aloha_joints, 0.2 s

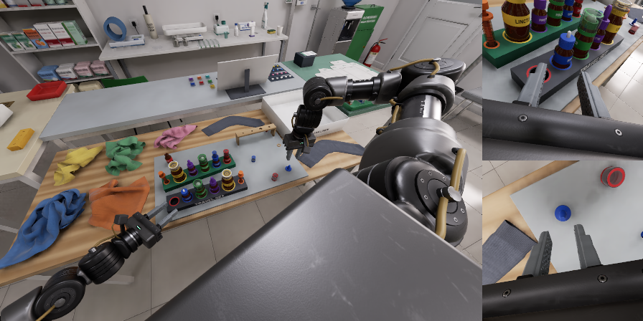R joints 110 79 -125 122 -76 -5 157, 348 -496 100, -1 0 -100, 44 90 -1, 31. L joints 49 44 -95 116 5 -11 -130, 448 31 77, 37 -88 -31, -92 -38 0, 42. Torso joints 696. Base. Head -36 51. Camera 112 -45 636, 51 -37 -78, -59 -81 0
[0.855, 0.763, -1.658, 2.026, 0.094, -0.187, -2.260, 0.38, 1.925, 1.379, -2.183, 2.127, -1.318, -0.080, 2.739, 0.28, 0.696, 0.000, 0.000, 0.000, -0.627, 0.890]

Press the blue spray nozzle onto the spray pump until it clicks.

[0.855, 0.763, -1.658, 2.026, 0.094, -0.188, -2.260, 0.38, 1.847, 1.360, -2.217, 2.092, -1.218, -0.136, 2.709, 0.28, 0.696, 0.000, 0.000, 0.000, -0.626, 0.890]
